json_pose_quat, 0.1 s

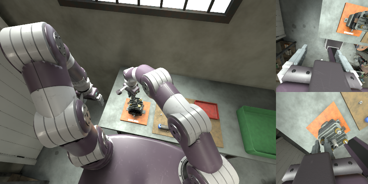R 448 151 975, 0 0 -100, -49 -87 0, 17. L 298 332 1089, 0 0 -100, 0 -100 0, 94. Base. Camera 11 17 1722, 54 11 -84, 21 -98 0
{"right": {"position": [0.448, 0.151, 0.975], "rotation": [0.001, -0.967, 0.255, 0.003], "gripper": 0.017}, "left": {"position": [0.298, 0.332, 1.089], "rotation": [0.001, 1.000, 0.000, -0.001], "gripper": 0.094}, "base": [0.000, 0.000, 0.000]}

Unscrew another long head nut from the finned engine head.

{"right": {"rotation": [0.001, -0.872, 0.490, 0.003]}, "left": {"rotation": [0.000, 1.000, 0.000, -0.001]}}
